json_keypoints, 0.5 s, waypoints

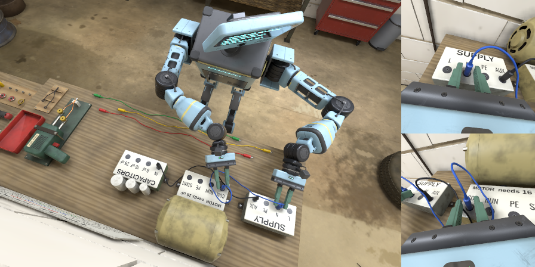R 723 150 984, 82 41 -40, 44 -90 -1, 26. L 718 379 982, 92 0 -40, -1 -100 0, 26. Base. Camera 956 83 1777, -46 -9 -88, -32 95 7
{"right": {"points": [623.9, 101.3, 1031.6, 712.5, 170.9, 984.1, 732.7, 129.6, 983.8]}, "left": {"points": [608.1, 379.7, 1029.4, 718.1, 356.2, 981.8, 718.4, 402.2, 982.0]}, "base": [0.0, 0.0, 0.000]}

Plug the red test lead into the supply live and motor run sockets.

{"right": {"points": [566.7, 37.1, 1105.8, 652.1, 106.3, 1052.3, 673.5, 65.6, 1053.6]}, "left": {"points": [560.7, 377.3, 1069.9, 664.3, 350.0, 1011.1, 668.2, 395.7, 1014.8]}}
